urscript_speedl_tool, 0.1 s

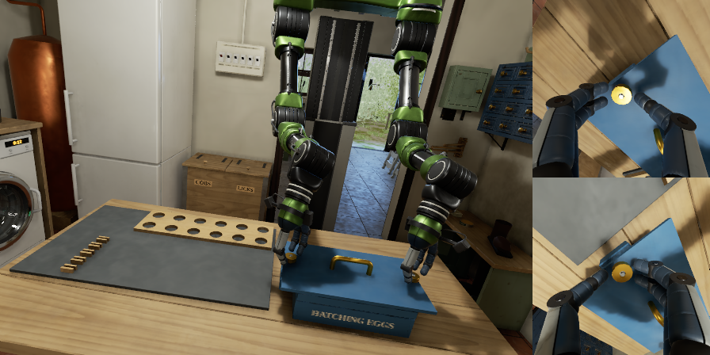R 105 395 621, 8 99 11, 59 -14 80, 36, tips 0 -27 145, 12 26 147, -12 26 147. L 402 394 592, 11 99 9, -77 14 -63, 36, tips 0 27 145, 12 -26 146, -12 -26 146. Base. Camera 501, 4 32 95, 99 -12 0

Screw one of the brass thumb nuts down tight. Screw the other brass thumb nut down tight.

speedl(in_tool([-0.001, -0.003, 0.005, 0.00, 0.00, 0.00]), a=5) # right
rq_move(187) # right
set_thumb([0.000, 0.025, 0.000]) # right
set_index([0.000, -0.023, 0.000]) # right
set_middle([0.000, -0.022, 0.005]) # right
speedl(in_tool([0.000, -0.003, 0.004, 0.00, 0.00, 0.00]), a=5) # left
rq_move(186) # left
set_thumb([0.000, -0.014, 0.001]) # left
set_index([0.000, 0.016, 0.000]) # left
set_middle([0.000, 0.015, 0.000]) # left
set_base([0.000, 0.000, 0.00])
